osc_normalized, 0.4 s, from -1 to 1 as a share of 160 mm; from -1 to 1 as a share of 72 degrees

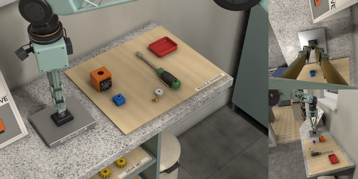R 728 -793 106, 0 1 -100, -35 -94 -1, 17. Base. Camera 1123 78 1053, -44 -56 -70, -78 62 -1

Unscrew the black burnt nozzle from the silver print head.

[-0.002, -0.002, 0.000, 0.000, 0.000, 0.000, 1.00, 0.000, 0.000, 0.000]
